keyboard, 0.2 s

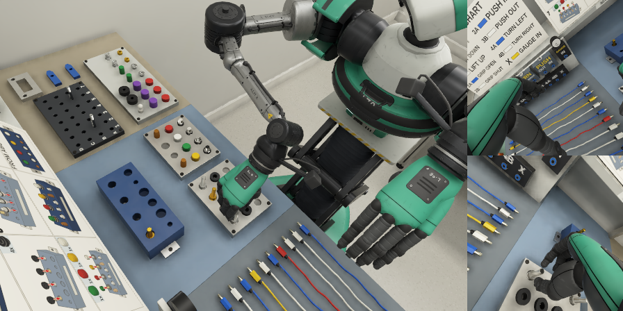R 97 662 327, -1 100 0, -74 0 -67, 9, tips 15 29 125, 15 64 125, 6 43 74, -10 40 66, -21 39 60. L 269 431 208, 0 100 0, 74 0 67, 96, tips 15 12 123, 21 -106 124, 4 -106 125, -13 -107 122, -28 -104 102. Base. Camera 727, 11 80 59, 99 -13 0

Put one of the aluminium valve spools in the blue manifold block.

R> f6
